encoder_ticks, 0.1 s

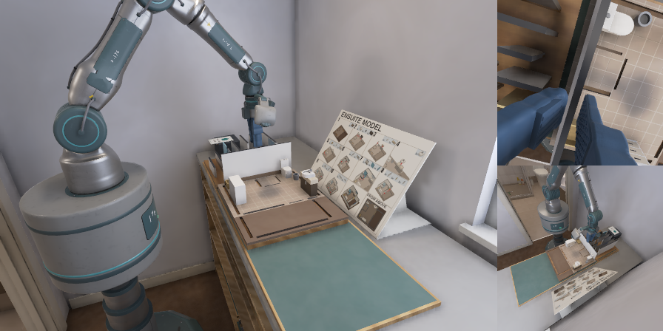R joints -23 33 104 0 43 -169, 532 212 184, 0 0 -100, 21 -98 0, 14. Torso joints 233. Base. Camera 432 -831 562, 5 91 -41, 99 -9 -7
1786,2421,3227,2045,2540,123,14,233,0,0,2048

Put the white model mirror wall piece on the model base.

1775,2410,3194,2046,2591,190,24,233,0,0,2048
